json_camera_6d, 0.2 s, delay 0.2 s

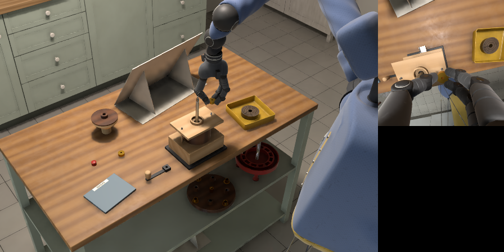R 86 -104 1754, -2 77 64, 93 -22 29, 13, tips 0 -18 176, 15 18 178, -15 17 178. Camera 2122, 1 -76 -64
{"arm": {"position": [0.086, -0.104, 1.754], "rotation": [-0.366, -0.603, 0.709, 0.930, -0.223, 0.291], "gripper": 0.013, "thumb": [0.000, -0.018, 0.176], "index": [0.015, 0.018, 0.178], "middle": [-0.015, 0.017, 0.178]}}

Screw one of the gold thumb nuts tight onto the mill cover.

{"arm": {"position": [0.085, -0.079, 1.775], "rotation": [-0.358, -0.610, 0.707, 0.934, -0.220, 0.283], "gripper": 0.001, "thumb": [0.000, -0.008, 0.172], "index": [0.015, 0.009, 0.175], "middle": [-0.015, 0.008, 0.175]}}
